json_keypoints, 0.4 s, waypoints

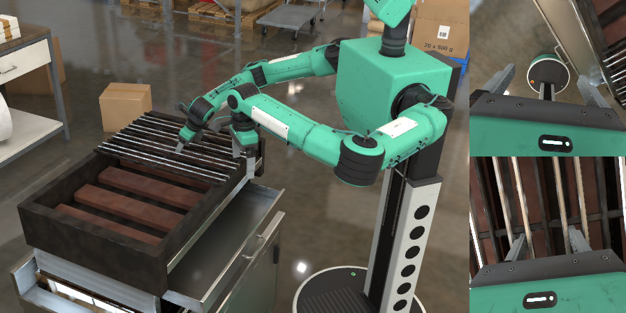R 655 -383 992, 32 -31 -90, -70 -72 0, 65. L 585 113 1208, 0 0 -100, 0 -100 0, 110. Camera 1018 1314 2017, -27 -81 -52, -95 32 1
{"right": {"points": [616.8, -346.2, 1099.4, 684.1, -352.5, 991.5, 625.3, -413.4, 991.6]}, "left": {"points": [585.9, 112.4, 1327.6, 585.5, 47.7, 1207.5, 585.4, 177.7, 1207.8]}}

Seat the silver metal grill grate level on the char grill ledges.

{"right": {"points": [615.2, -345.0, 1099.3, 687.6, -345.9, 991.5, 618.5, -417.5, 991.6]}, "left": {"points": [574.9, 111.5, 1312.7, 575.7, 66.1, 1192.9, 578.3, 156.0, 1192.6]}}
